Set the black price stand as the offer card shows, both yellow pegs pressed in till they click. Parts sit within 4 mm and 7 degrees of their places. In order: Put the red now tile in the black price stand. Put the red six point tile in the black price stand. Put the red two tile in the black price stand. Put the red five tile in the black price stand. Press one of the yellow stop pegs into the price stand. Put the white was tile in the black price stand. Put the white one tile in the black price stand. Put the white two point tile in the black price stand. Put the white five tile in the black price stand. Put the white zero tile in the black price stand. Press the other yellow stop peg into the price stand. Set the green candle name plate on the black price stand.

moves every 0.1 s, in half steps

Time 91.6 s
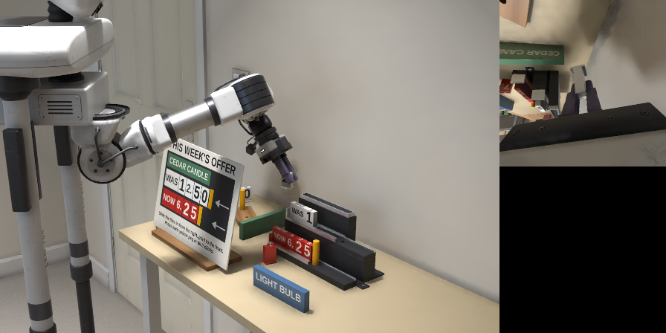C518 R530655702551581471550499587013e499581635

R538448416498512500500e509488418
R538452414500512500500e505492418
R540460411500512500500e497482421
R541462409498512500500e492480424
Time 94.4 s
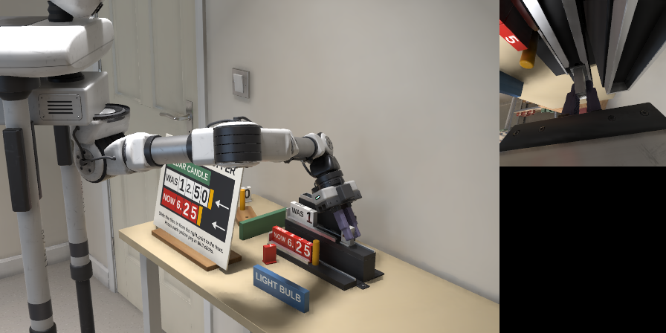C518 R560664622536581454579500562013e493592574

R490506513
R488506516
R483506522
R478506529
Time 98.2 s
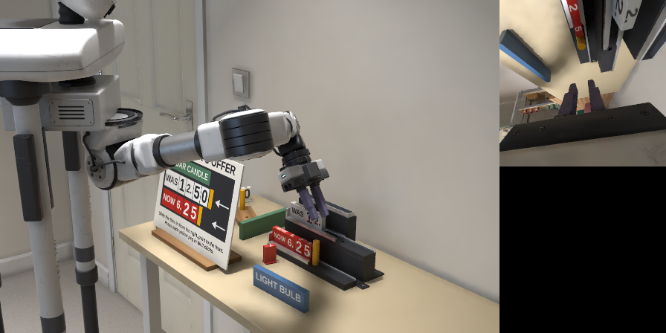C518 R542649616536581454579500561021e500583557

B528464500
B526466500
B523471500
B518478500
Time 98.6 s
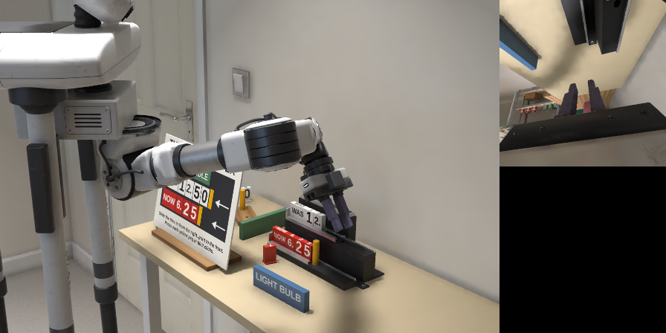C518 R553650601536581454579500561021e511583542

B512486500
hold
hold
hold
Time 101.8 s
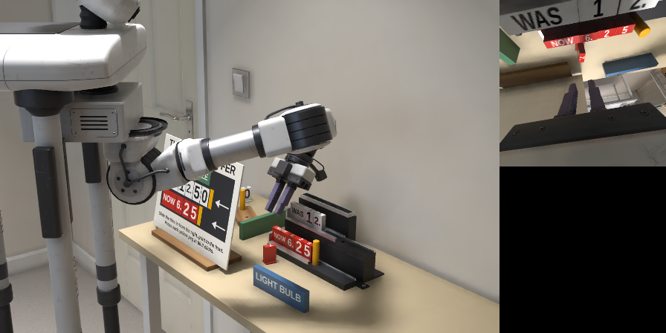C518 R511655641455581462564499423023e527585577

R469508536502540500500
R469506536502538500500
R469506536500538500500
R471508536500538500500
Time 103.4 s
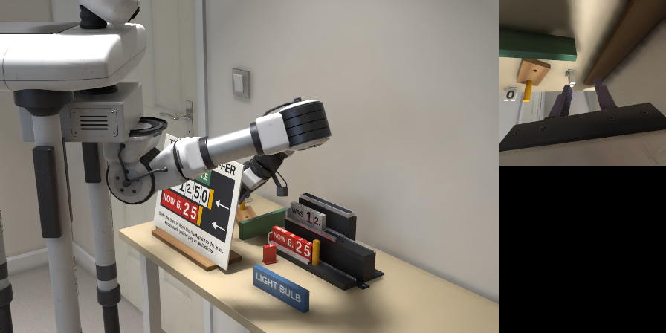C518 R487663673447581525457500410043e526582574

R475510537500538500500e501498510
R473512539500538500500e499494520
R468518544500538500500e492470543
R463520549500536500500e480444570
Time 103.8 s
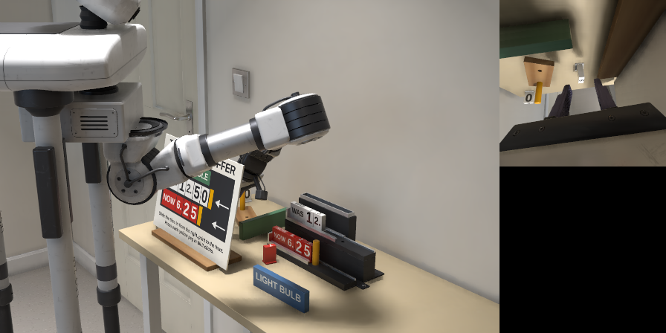C518 R480666682458581541430500428043e525579580

R464522545500524500500e477448580
R471522536500512500500e483468566
R485514520e491486537
R497504506500502498500e496494512
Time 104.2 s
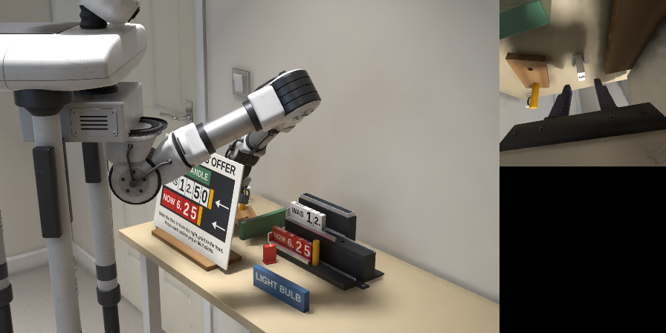C518 R473670690462581545423499437043e521571594

Re498496500
hold
hold
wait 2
R498500500
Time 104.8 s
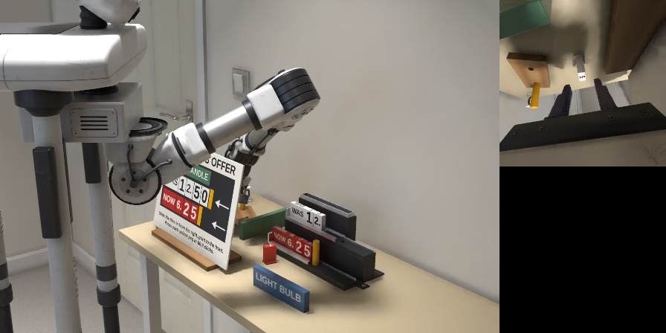C518 R474670690463581546422500437043e521571594

R498502502
hold
hold
hold
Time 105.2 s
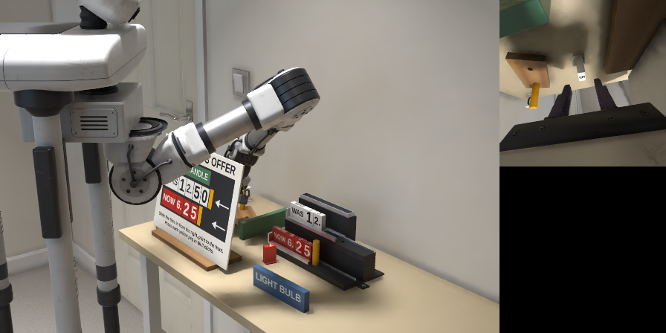C518 R473670691463581546422500437043e521571594

R493520507
R486540512
R486544516500498500500
R490538513
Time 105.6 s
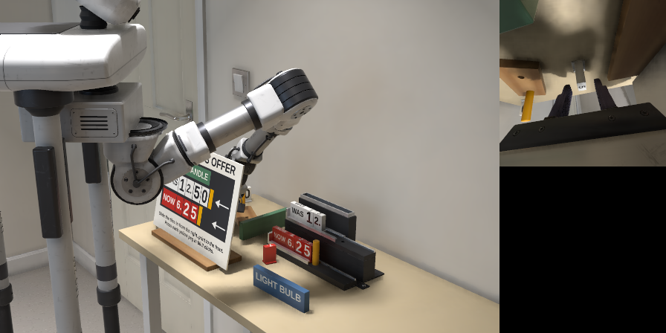C518 R471678693463581545423500437043e521573601

R493528507
R495518503
hold
hold
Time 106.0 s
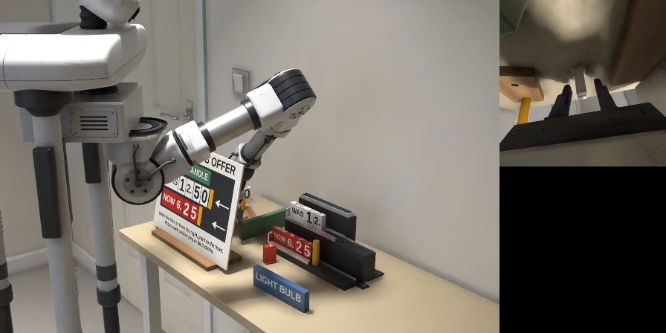C518 R470681694463581545423500436043e520574606

hold
R500500500500500500460
R500500500500500500460
R500500500500500500460
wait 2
R500500500500500500473
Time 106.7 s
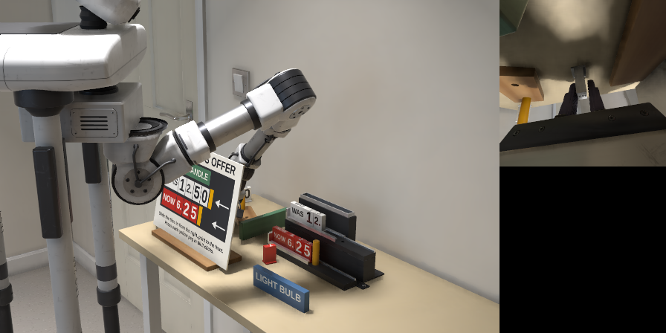C518 R470681694463581545423500436014e520574606

hold
hold
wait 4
R502480498
R505458497500498502500
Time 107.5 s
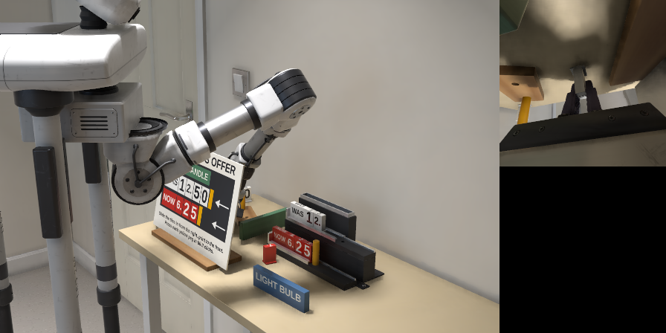C518 R470680694463581545423500437013e520573604

R519444482500488500500
R535444468500480500500
R540454461500470502500
R537464463502464502500
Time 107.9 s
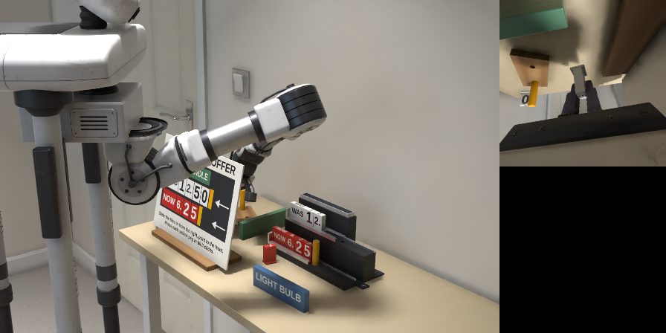C518 R476668688457581539432500426013e526580587

R533474466502462502500
R531480468500462502500
R528482470500462500500
R528482470500462500500e507534491
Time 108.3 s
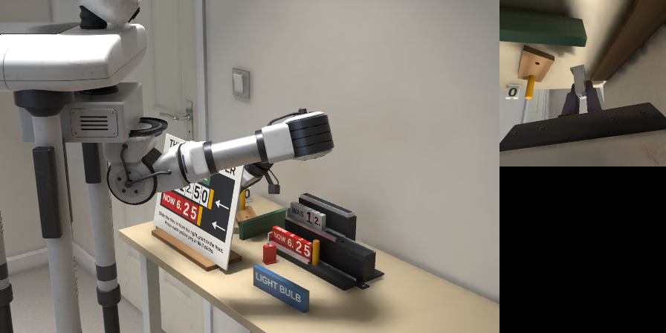C518 R484663680447581526456500410013e528590579

R529484468500462500500
R531486468500462500500
R531486468500462500500
R533486468500462500500
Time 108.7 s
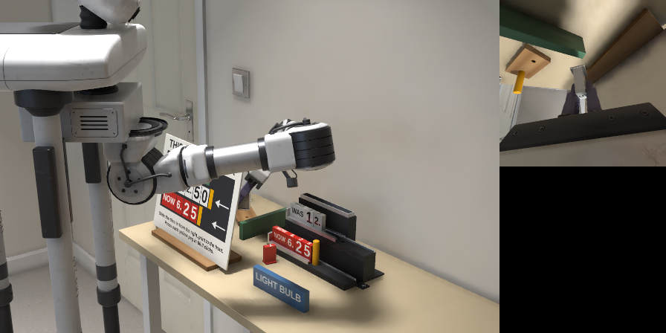C518 R490660673442581510483501401013e529595578

R533486468498462500500
R533486468498462500500
R533488468500462500500
R533488466500462500500
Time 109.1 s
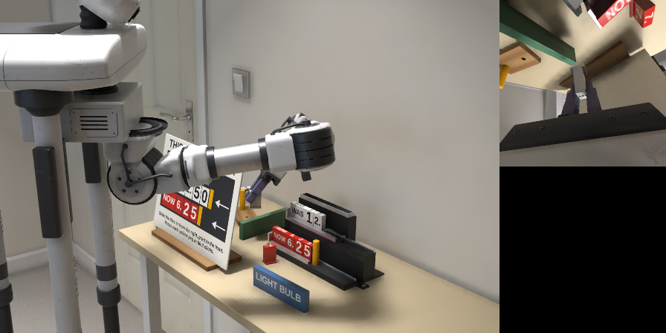C518 R498657666442581493512500401013e530595581

R535488466500464500500
R535488468500464500500
R535490468500462500500
R537490469500462500500
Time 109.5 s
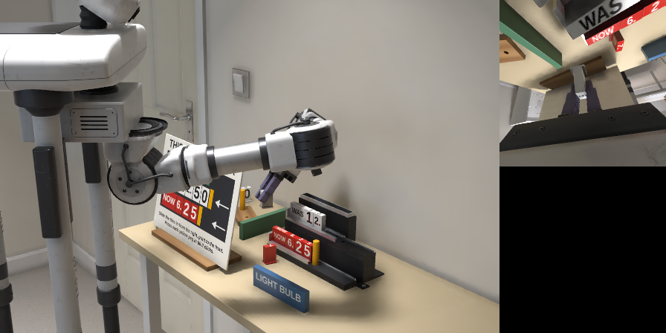C518 R505654659446581477540501408013e530595583

R537490467500462500500
R537490467498462500500e496480512
R537490469498462500500e492464513
R539492469500462500500e488452511
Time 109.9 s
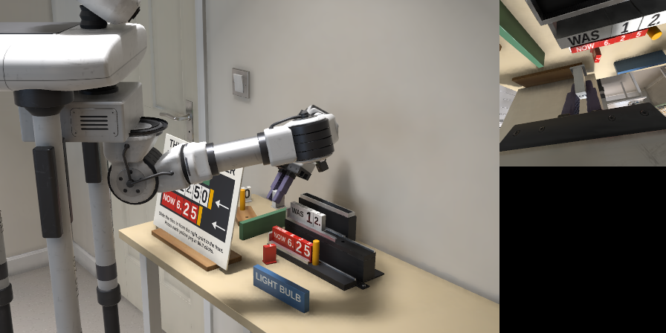C518 R514652652454581462564500423013e529591585

R539492469500462500500e489458509
R539490469500464498500e494474503
R539492469500464500500e497488495
R541492469500462500500
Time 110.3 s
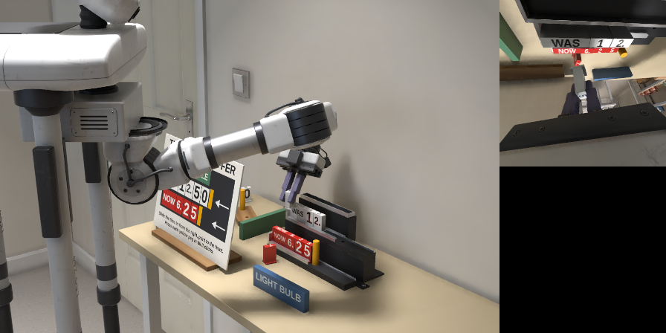C518 R522650645467581451583500444013e527585586

R541494469500462500500e495484493
R539494469500462500500e488466496
R539494469500464500500e489468492
R540494471500464500500
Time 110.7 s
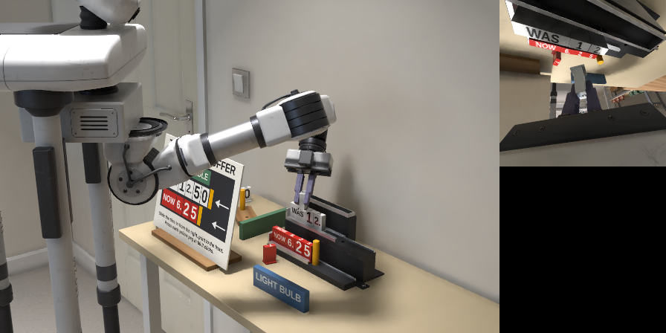C518 R531648638482581444595500470013e526580584

R542496471500462500500
R540498471500462500500
R540498471500462498500
R540498473502462498500
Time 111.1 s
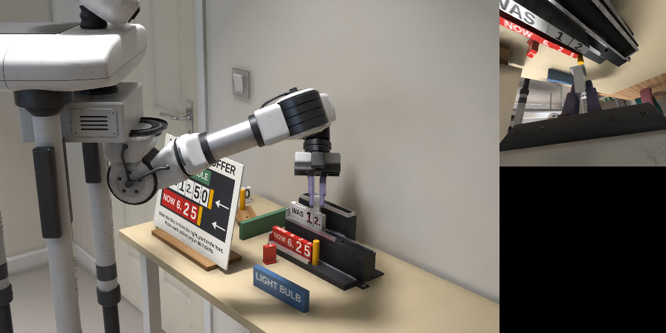C518 R540648632499581441600500499013e525578580

R540498473502464500500
R542500473500464500500
R542504475500462500500
R542506473500462500500
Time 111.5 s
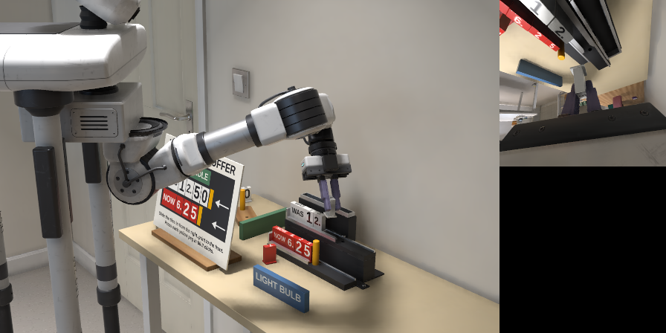C518 R549648626516581443596500527013e524576573

R542508473500462500500e496506459
R544512474500464500500e496510457
R546528474500466500500
R544542476500468500500
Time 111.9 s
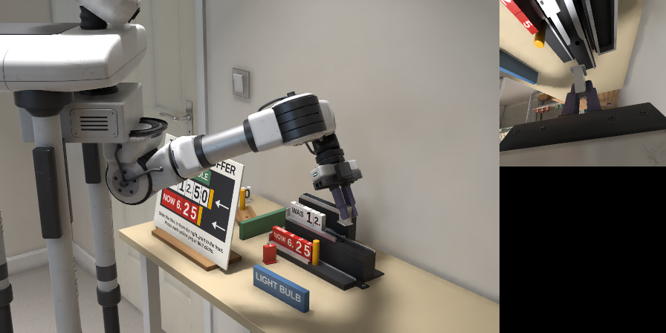C518 R559651620531581450585501552013e523578565

R526550489500478500500
R508546503502490500500
R499528506502496500500
R500508502
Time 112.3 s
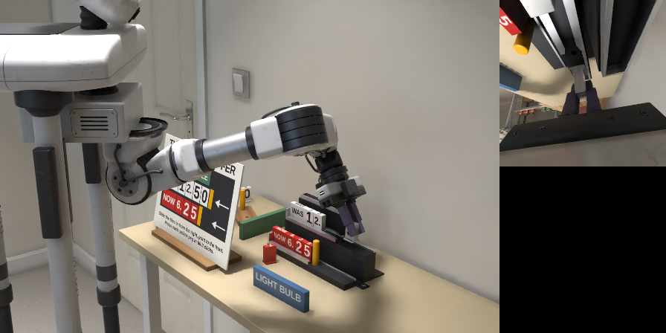C518 R562660619536581454579500561013e524582563

hold
hold
R493510509
R486520516
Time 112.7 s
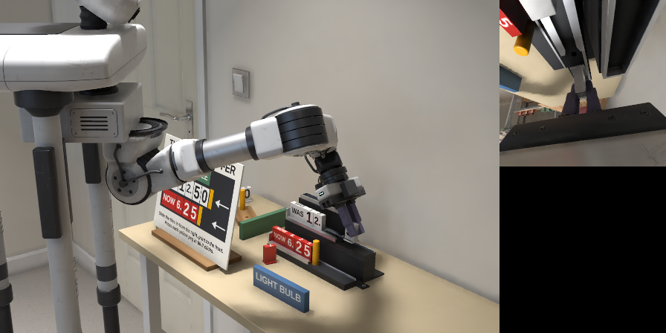C518 R562661620536581454579500561013e524582563

R486518516
R490512513
R490506513
R488504516500500500500
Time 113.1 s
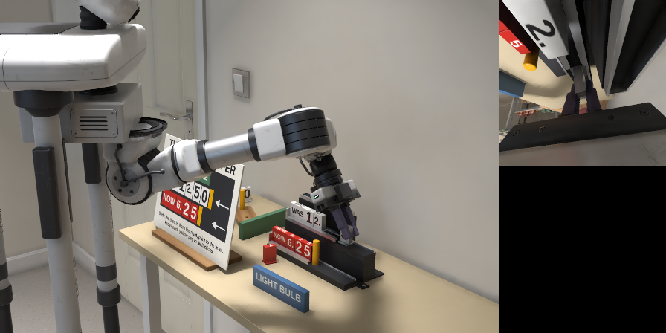C518 R559664623536581454579500561013e525584566

R483504522
R478504527
R471504536
R468504540
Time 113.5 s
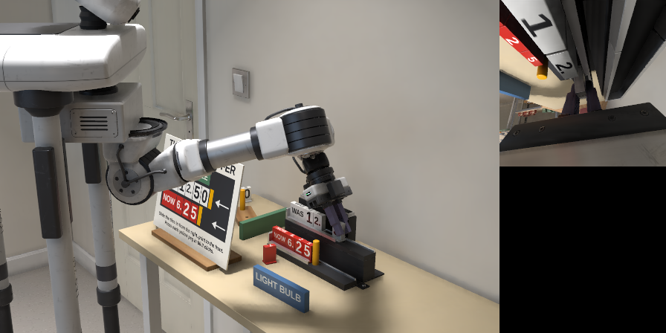C518 R555664629536581454579500561013e526585571

R475504533
R483504522
R486504516
R488504515500500500510
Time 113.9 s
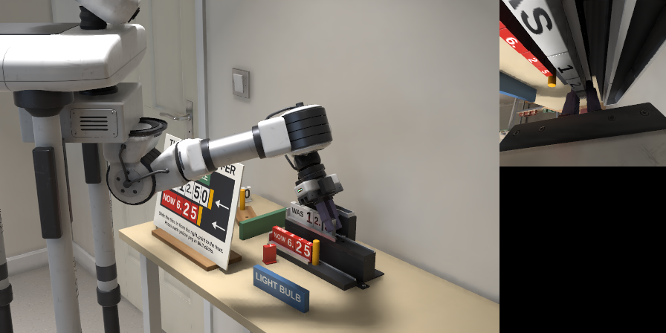C518 R550664634536581454579500561013e527585576

R492504511500500500508
hold
hold
hold
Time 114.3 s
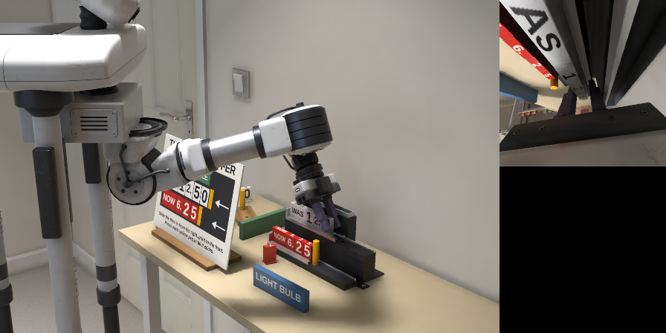C518 R549664636536581454579500561021e527586578

hold
hold
hold
R500480500
R498456498
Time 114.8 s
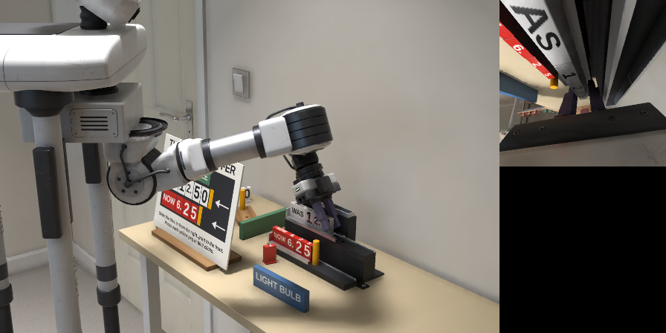C518 R549663636536581454579500561021e527585577

R489440492
R480436485
R460454468
R443478456
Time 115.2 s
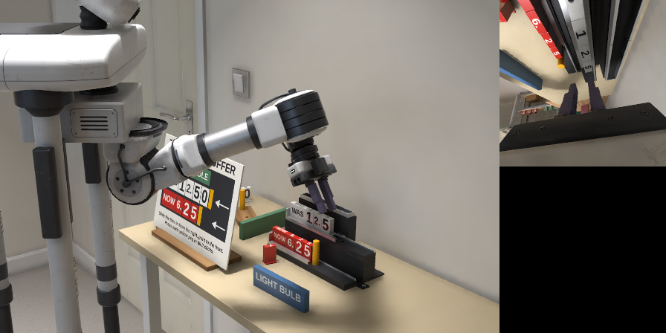C518 R544651632536581454579500561021e524577572

R447492458
R460494468
R478498483e498500486
R493500495
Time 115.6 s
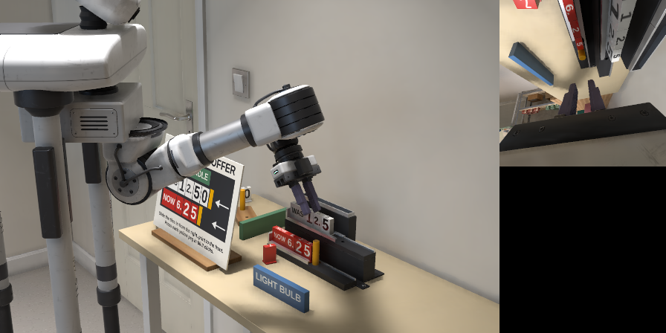C518 R535649625536581454579499561021e521574566

hold
hold
B499501500
B496506500
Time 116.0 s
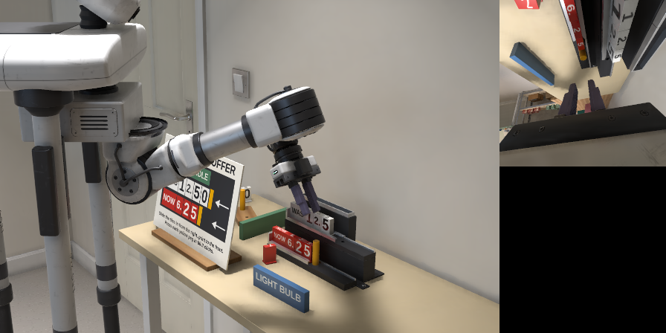C518 R535649625536581454579500561021e521575566

B490515500
B484524499
B481529499
B481529500
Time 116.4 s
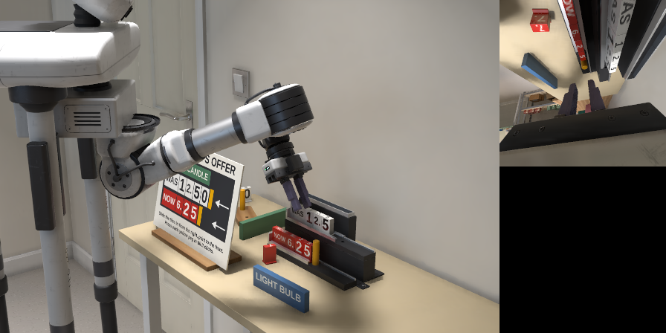C518 R530649634536581454579500561021e516575575

B484524500
B490516500
hold
hold
